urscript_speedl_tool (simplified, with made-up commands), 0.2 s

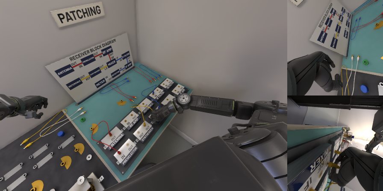R 47 551 300, -71 57 41, -50 -1 -86, 1, tips 15 29 90, 16 47 91, 5 37 53, -8 36 47, -18 35 43. L -435 399 232, -17 98 -2, 11 0 -99, 12, tips 14 -22 90, 14 -57 91, 5 -36 63, -8 -33 56, -18 -32 50. Base. Head -22 51. Camera 1453, 0 78 63, 100 0 0

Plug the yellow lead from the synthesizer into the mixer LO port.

right: speedl(in_tool([0.011, -0.011, 0.018, -0.08, 0.02, 0.11]), a=5)
right: rq_move(253)
right: set_thumb([0.005, 0.023, -0.028])
right: set_index([0.007, -0.019, -0.032])
right: set_middle([0.000, 0.000, 0.000])
right: set_ring([0.000, 0.000, 0.000])
right: set_little([0.000, 0.000, 0.000])
left: speedl(in_tool([0.000, 0.000, 0.000, 0.00, 0.00, 0.00]), a=5)
left: rq_move(216)
left: set_thumb([0.000, 0.000, 0.000])
left: set_index([0.000, 0.000, 0.000])
left: set_middle([0.000, 0.000, 0.000])
left: set_ring([0.000, 0.000, 0.000])
left: set_little([0.000, 0.000, 0.000])
set_base([0.000, 0.000, 0.00])
set_head([0.00, 0.00])
